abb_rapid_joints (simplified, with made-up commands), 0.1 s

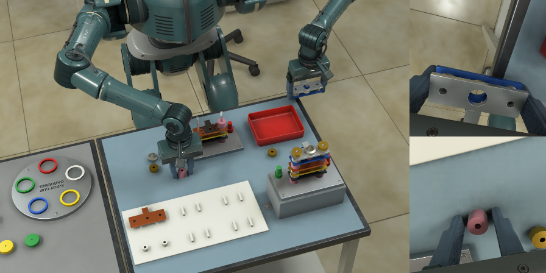R joints 101 26 -111 84 -78 75 -126, 518 -120 16, 1 0 -100, 2 -100 0, 35. L joints 120 77 -125 130 91 -81 51, 333 310 25, 0 0 -100, 1 -100 0, 93. Torso joints 270. Base. Camera 1688 -330 1454, -66 16 -74, 27 96 -3
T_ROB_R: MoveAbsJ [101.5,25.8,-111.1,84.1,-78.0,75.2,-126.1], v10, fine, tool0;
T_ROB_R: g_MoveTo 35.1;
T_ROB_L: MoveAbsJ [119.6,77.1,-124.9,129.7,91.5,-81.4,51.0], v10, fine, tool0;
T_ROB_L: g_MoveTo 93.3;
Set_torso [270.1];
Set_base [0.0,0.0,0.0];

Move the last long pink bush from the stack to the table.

T_ROB_R: MoveAbsJ [102.9,26.0,-110.2,84.5,-77.1,76.8,-126.0], v60, fine, tool0;
T_ROB_L: MoveAbsJ [119.7,77.2,-124.8,129.8,91.5,-81.5,51.0], v10, fine, tool0;
T_ROB_L: g_MoveTo 83.5;
